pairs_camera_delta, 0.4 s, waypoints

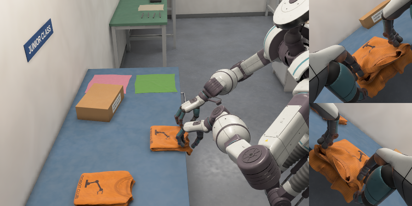R 173 117 1866, -16 87 46, -96 -4 -27, 31, tips 21 32 153, 30 83 154, 6 84 154. L 171 204 1713, -16 82 55, 95 27 -14, 31, tips 21 -33 153, 30 -85 154, 6 -83 154. Base. Camera 1892, -4 -86 -51

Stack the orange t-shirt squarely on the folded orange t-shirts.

R: position x=+2 y=+0 z=+1 rotation rx=+0.0 ry=+0.0 rz=+0.0 grip=+1 thumb thumb_x=+0 thumb_y=-1 thumb_z=+0 index index_x=+0 index_y=+1 index_z=+0 middle middle_x=+0 middle_y=+1 middle_z=+0 | L: position x=-1 y=-1 z=-1 rotation rx=-0.1 ry=+0.1 rz=+0.0 grip=+1 thumb thumb_x=+0 thumb_y=+2 thumb_z=+0 index index_x=+0 index_y=+0 index_z=+0 middle middle_x=+0 middle_y=-2 middle_z=+0 | base forward=+0 left=+0 turn_left=+0.0
